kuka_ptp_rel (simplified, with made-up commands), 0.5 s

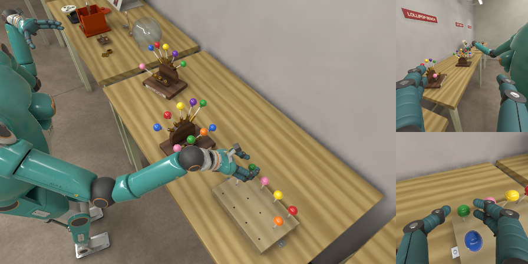R joints 55 34 22 72 23 -61 83, 734 -486 955, 85 -11 -52, -13 -99 -2, 41, tips 0 -30 145, 12 28 147, -12 29 146. L joints 17 29 82 130 -47 107 -119, 231 354 1115, 53 -85 -7, -84 -51 -18, 126, tips 0 75 145, 12 -74 147, -12 -74 147. Torso joints 448. Base. Camera 368 -861 1690, 28 59 -76, 90 -43 0

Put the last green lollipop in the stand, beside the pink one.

R: PTP_REL {A1 0.24, A2 -0.45, A3 -0.10, A4 -3.13, A5 0.15, A6 2.91, A7 -1.19}
